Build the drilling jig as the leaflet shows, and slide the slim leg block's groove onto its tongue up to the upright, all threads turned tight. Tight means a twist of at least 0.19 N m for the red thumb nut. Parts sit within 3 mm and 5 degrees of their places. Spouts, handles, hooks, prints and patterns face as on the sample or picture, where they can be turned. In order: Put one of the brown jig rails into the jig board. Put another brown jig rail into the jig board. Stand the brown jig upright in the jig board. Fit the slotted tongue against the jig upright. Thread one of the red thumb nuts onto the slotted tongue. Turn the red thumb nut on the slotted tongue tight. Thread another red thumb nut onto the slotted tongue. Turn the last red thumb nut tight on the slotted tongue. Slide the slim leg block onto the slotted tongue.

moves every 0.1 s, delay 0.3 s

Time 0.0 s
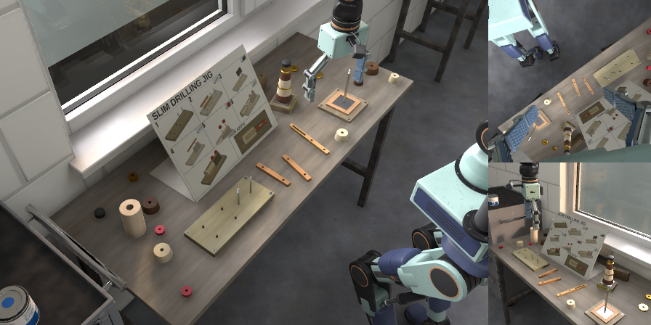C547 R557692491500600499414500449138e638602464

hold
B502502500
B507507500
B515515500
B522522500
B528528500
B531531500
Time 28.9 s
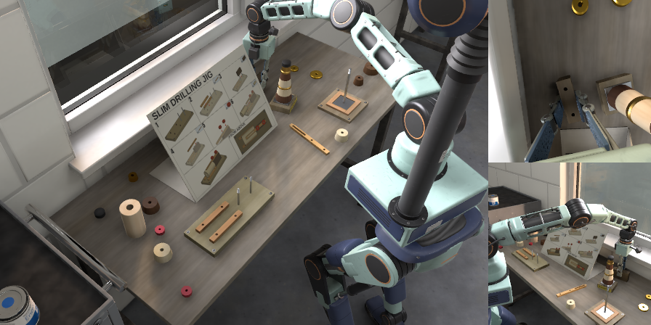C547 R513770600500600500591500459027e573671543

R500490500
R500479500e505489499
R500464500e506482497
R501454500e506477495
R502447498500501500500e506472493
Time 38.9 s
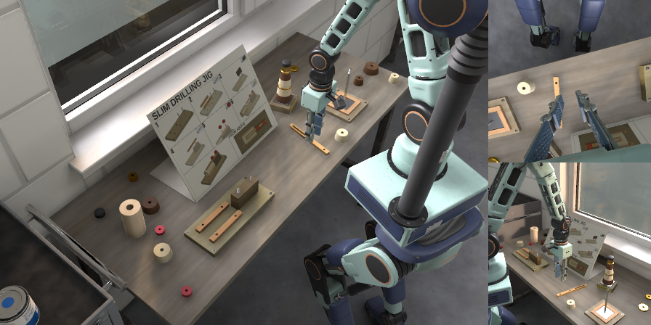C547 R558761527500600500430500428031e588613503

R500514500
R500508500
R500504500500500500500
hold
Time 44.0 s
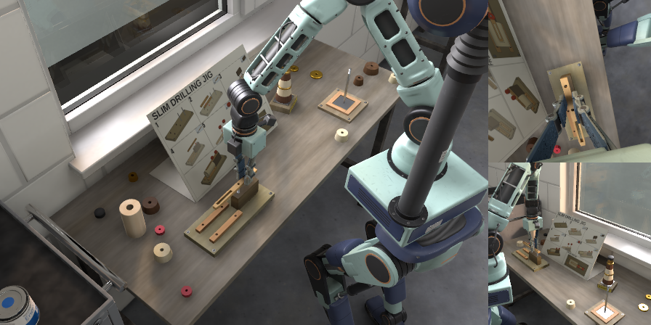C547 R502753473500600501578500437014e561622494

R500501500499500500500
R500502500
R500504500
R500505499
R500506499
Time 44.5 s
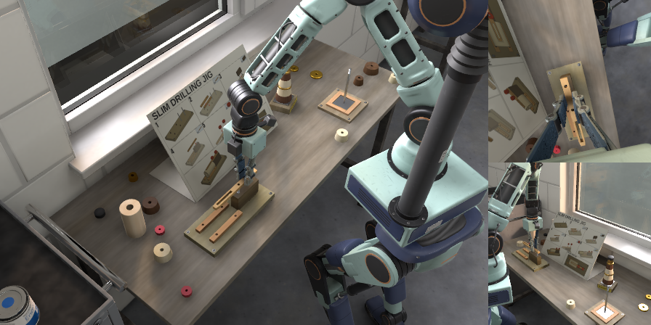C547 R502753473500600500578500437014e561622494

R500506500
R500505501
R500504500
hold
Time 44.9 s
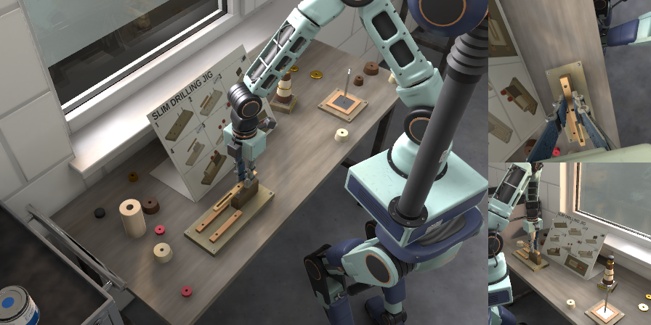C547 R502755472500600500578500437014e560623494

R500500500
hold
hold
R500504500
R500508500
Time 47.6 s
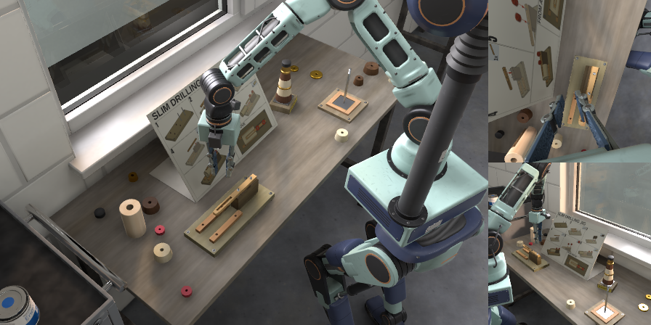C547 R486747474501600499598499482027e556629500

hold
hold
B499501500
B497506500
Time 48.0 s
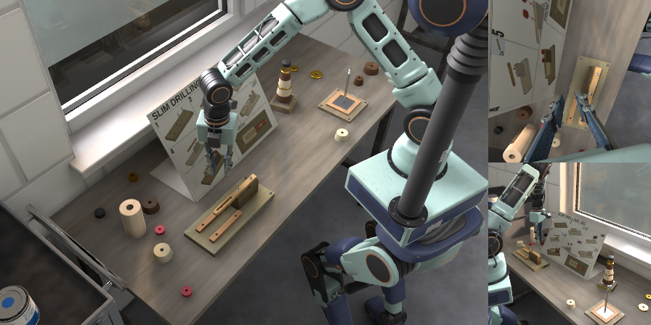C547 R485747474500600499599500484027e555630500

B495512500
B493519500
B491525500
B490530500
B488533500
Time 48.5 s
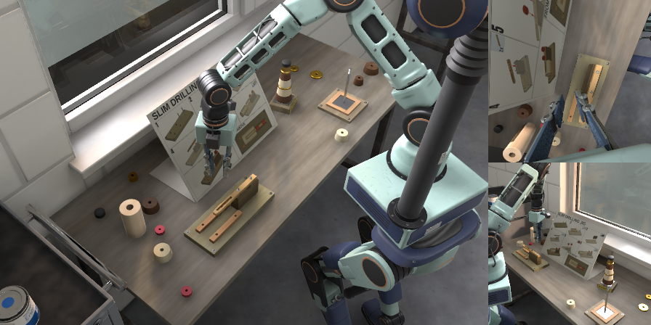C547 R483747472500600499599500484027e553630498

B487534500
B487534500
B488534500
B489532500
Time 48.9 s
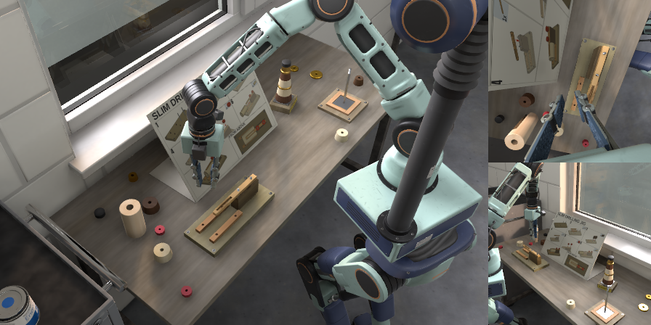C547 R474747461500600499599500484027e543630485

B490529500
B491524500
B493518500
B495512500
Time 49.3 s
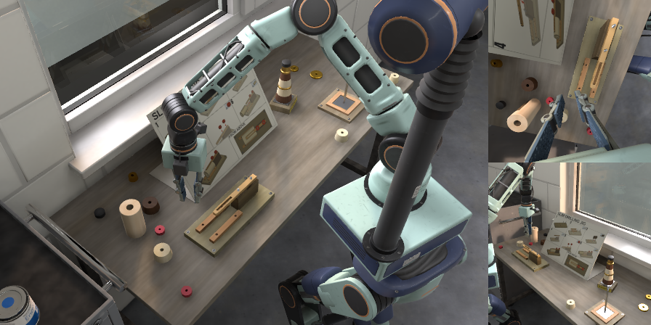C547 R464747449500600500599500484027e533630474

hold
hold
hold
hold
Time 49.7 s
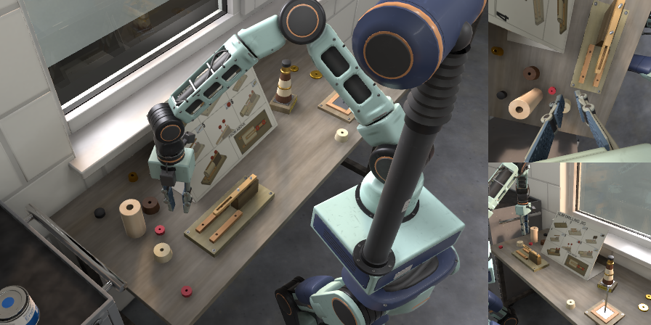C547 R460747443500600500599500484027e530630469

hold
hold
R497503501500493500517
R493506501500486500500
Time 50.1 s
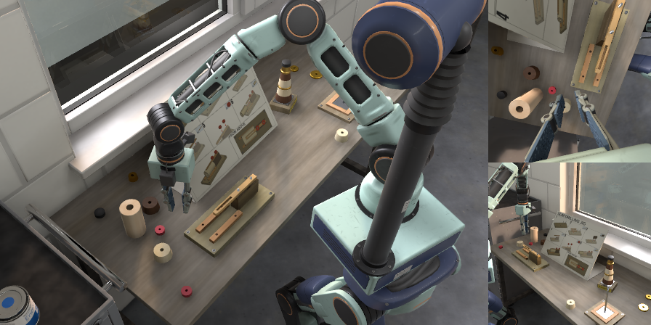C547 R460747443500600499599500484027e530630469

R489510502500476500500
R485513502500468500500
R482516503500462500500
R481517502500460501500
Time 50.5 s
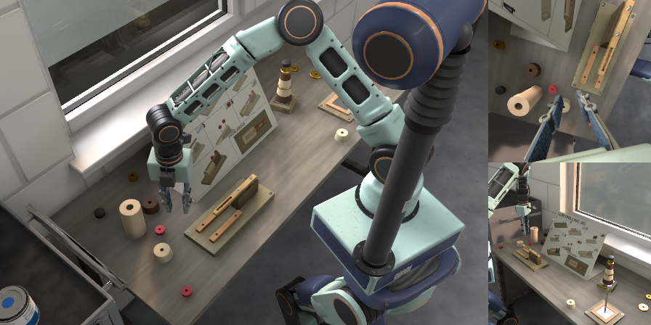C547 R458749444500600499600500498044e527634471

R481517503500459501500
R482517503500459501500
R484519502500465500500
R487521501501472500500
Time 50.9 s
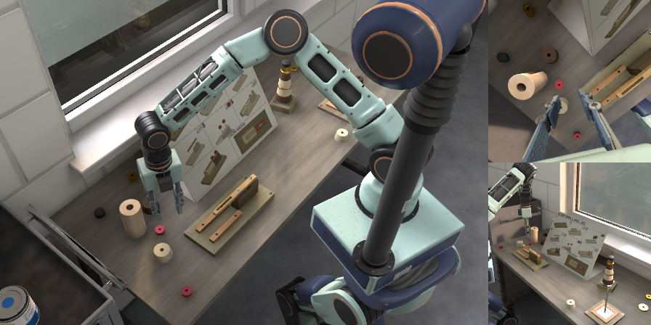C547 R451754445500600499589500546044e522642475

R492522501501483501500
R498520501
R500514500
R500508500
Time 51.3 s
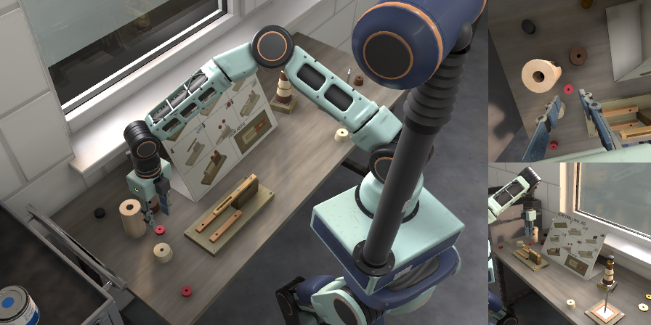C547 R444764446501600500551499586044e515656477

R500504500
R500502500
hold
hold
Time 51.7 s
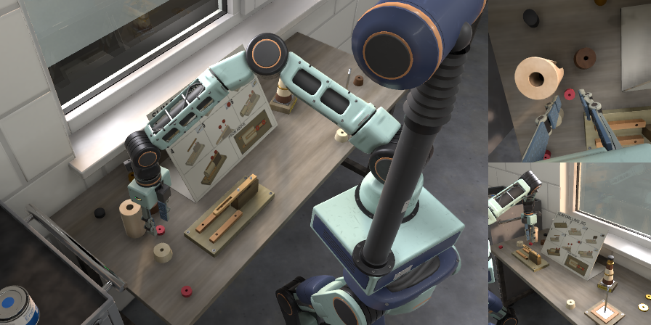C547 R443769446500600500549500587044e515657477

hold
R500503500500503500500
R500506499500505500500
R500510499500504500500
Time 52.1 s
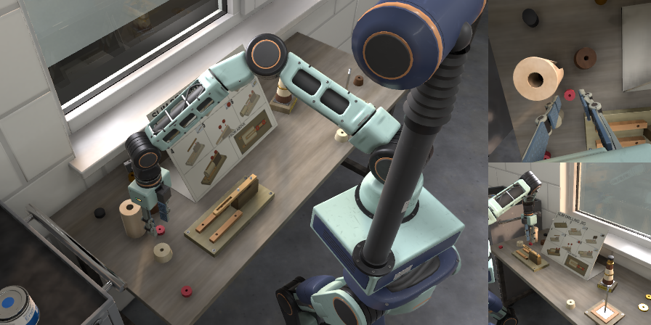C547 R443770446500600500549500587044e514658477

R501511500
R500510500
R500507500e499507503
R500504500
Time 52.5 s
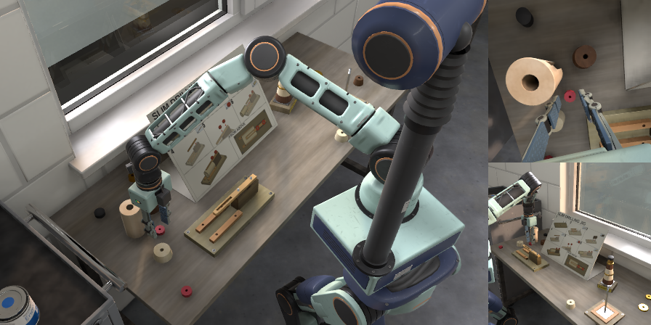C547 R443773446500600500554500584044e514659476

R500502500
hold
hold
hold
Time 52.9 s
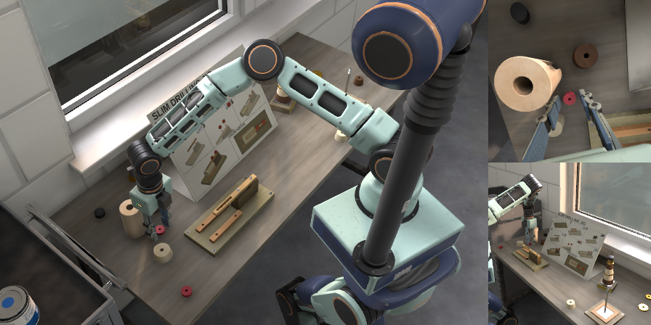C547 R444776446500600500554500584044e513661477

R500500500499500500476
hold
hold
hold
hold
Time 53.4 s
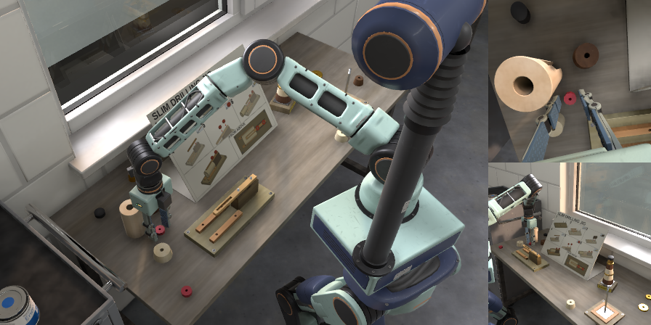C547 R443776446500600500554500584040e513661477

hold
hold
R500500500501500500490
hold
hold
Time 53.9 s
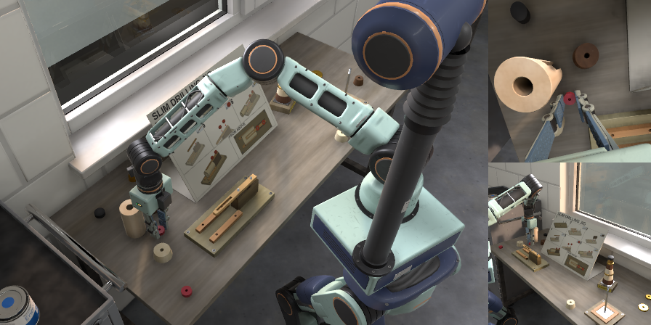C547 R443776446500600499554501584026e513662477

hold
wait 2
R501491500
R503481501
R512471505500497500500
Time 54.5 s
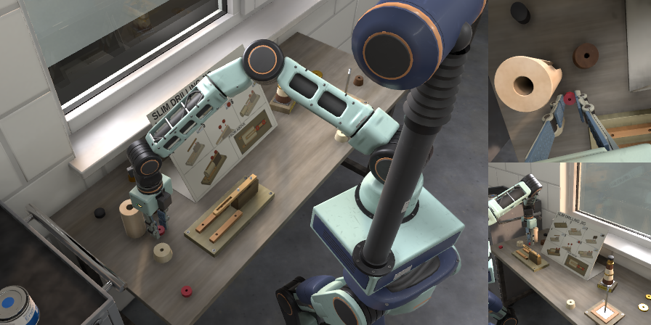C547 R443776446500600500554500584026e513661477

R524466510500494500500
R537469515499491499500
R545475518499489499500
R548479520500489499500
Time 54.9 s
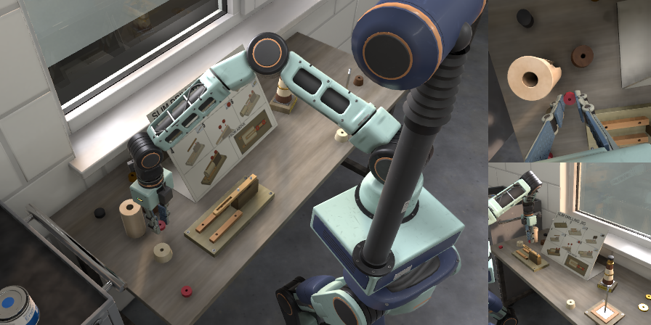C547 R446769446500600500552500585026e516656478

R550479520500488499500e543473518
R549479519500488498500e545476517
R549478520500488498500
R548478519500488499500
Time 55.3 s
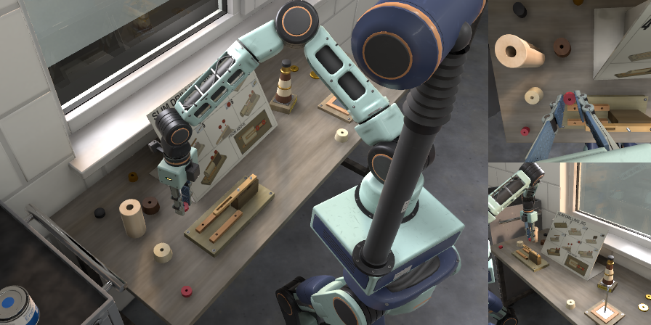C547 R466756455499600500537500593026e537638487

R547480518499489499500
R539488515499491498500
R530498513500492498500
R517510507500495499500
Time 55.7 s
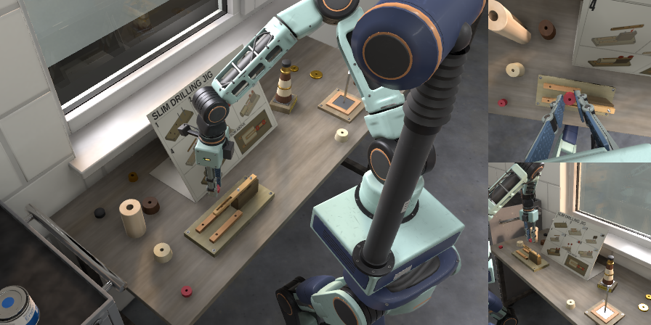C547 R487746463499600500520500598026e559627491

R506517502
R501516500
R500511500
R500506500
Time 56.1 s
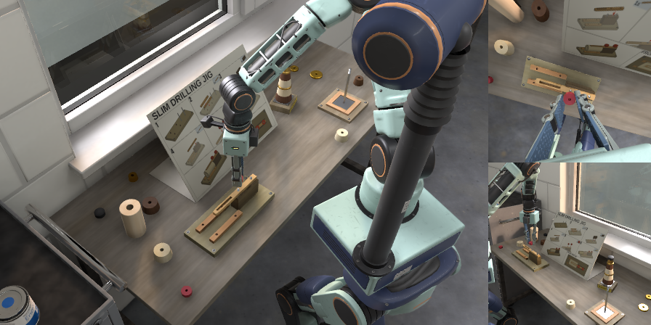C547 R498747467500600500511500599026e565627493

R500503500
hold
hold
hold
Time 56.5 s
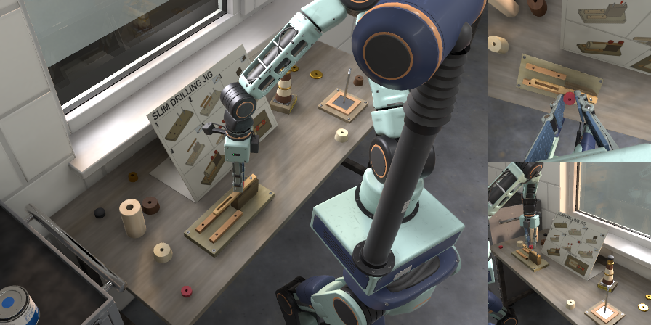C547 R498751467500600500511500599026e563628493

R499502501
R499504502
R499505502
R500505501
R500505500
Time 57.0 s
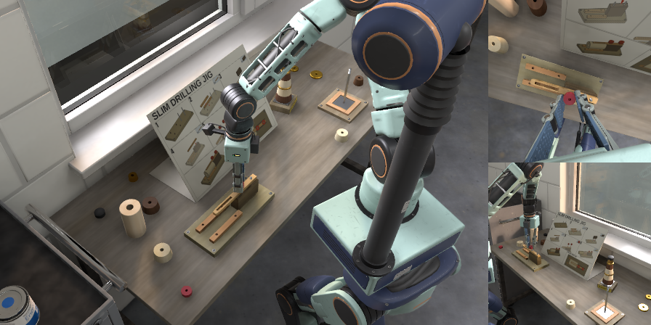C547 R498752467500600500511500599026e563628494

R500505500
R501504500
R501504501
hold
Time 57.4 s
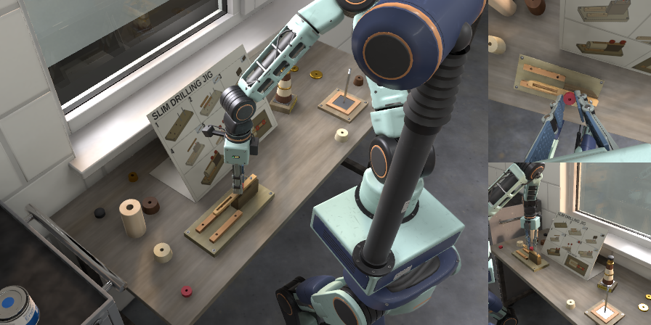C547 R498754468500600500511500599026e562629494

hold
R501505501500516500500
R501505501500533500500
R501505501500546500500
R501504501500553500500
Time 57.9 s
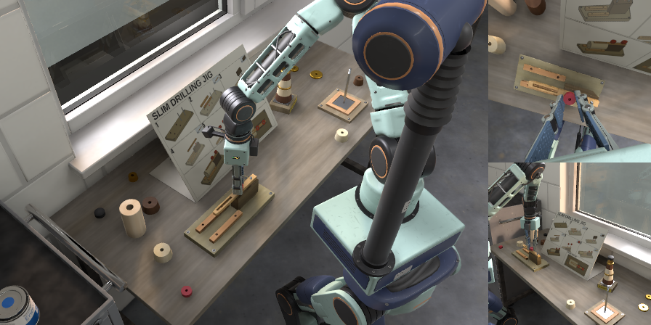C547 R497754468500600500511500599026e561630495

R501504501500556500500
R501504501500556500500
R501504501500556500500
R501504501500557500500
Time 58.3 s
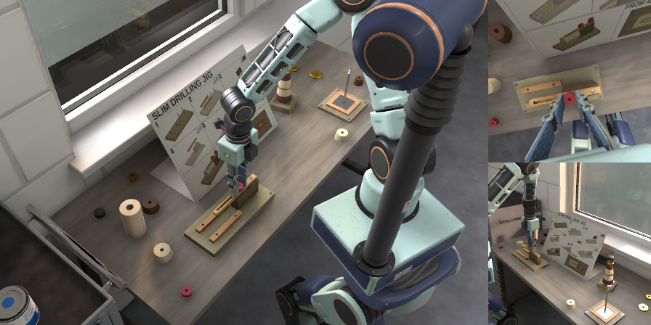C547 R497754468500600500574500568026e558623485

R501504501500557500500e492492483
R501504501500557500500
R501504501500557500500
R501504501500556500500
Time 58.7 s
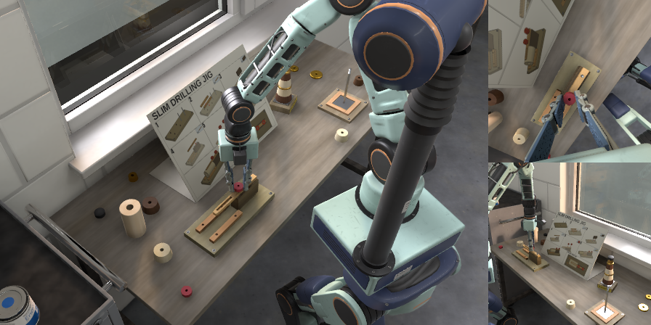C547 R497754467500600500600500502026e555619479

R501504501500556500500
R502504501501556500500
R502504501501557500500
R502504501501557500500
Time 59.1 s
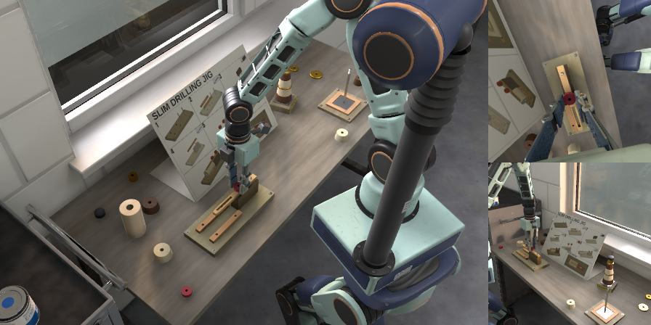C547 R497754467500600500569500427026e552616471

R502504502501557500500
R502504502501557500500
R502504502501557500500
R502504502501557500500
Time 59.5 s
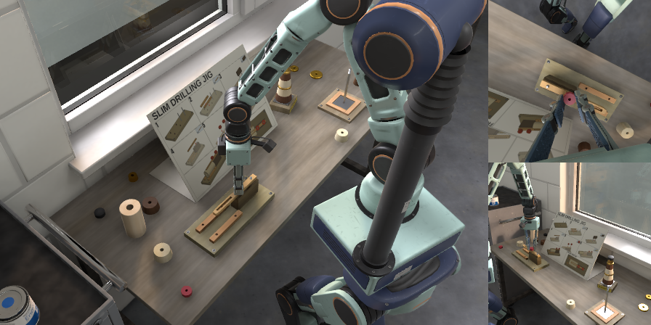C547 R497754467500600500483500401026e549613462

R502504502501556500500
R502503502501557500500
R502503502500557500500
R502503502500556499500
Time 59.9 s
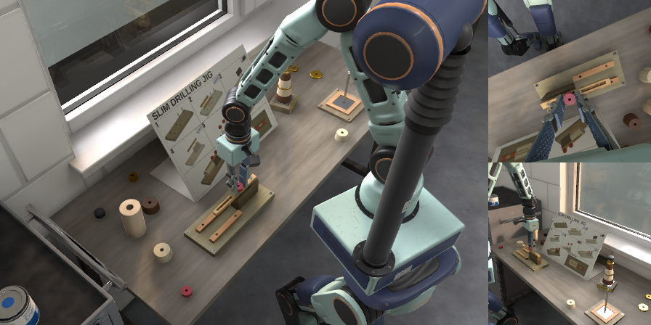C547 R497755467499600500416499446026e546613455

R502503502501557499500
R502503502501557500500
R502503502500557500500e493502489
R502503502500557499500
